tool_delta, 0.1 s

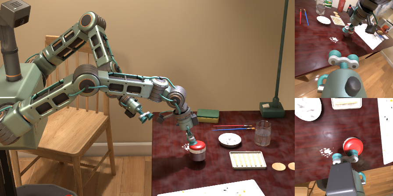R 144 1021 1581, 31 94 -12, 14 -17 -98, 0. L -23 993 1709, 71 43 -56, -54 -17 -82, 40. Camera 1094, -1 46 89, 100 3 0

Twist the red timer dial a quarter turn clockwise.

R474475486504497500500 L489518522502512488500
